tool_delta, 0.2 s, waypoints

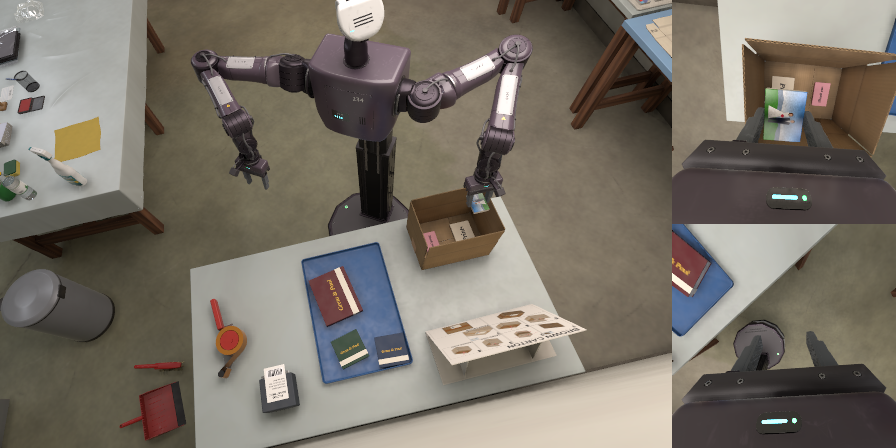R -414 1164 773, -6 99 -15, -92 0 38, 63. L 381 1195 667, 3 99 -15, -98 0 -20, 54. Base. Camera 1492, -9 89 45, 99 10 0

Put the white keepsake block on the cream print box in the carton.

R500500500 L500500513500500500497
